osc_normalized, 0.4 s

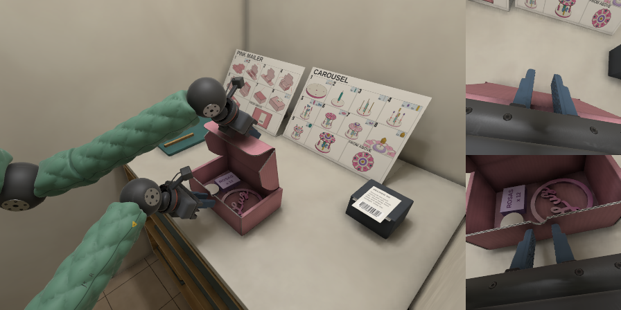R 671 85 61, 80 6 -59, 7 -100 0, 26. L 847 99 209, 69 5 -72, 7 -100 0, 26. Base. Camera 429 -380 589, 48 66 -58, 80 -60 -3

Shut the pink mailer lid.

[-0.009, 0.001, 0.007, 0.000, 0.000, 0.000, 0.53, -0.259, -0.018, -0.153, 0.001, -0.028, 0.005, 0.53, 0.000, 0.000, 0.000]
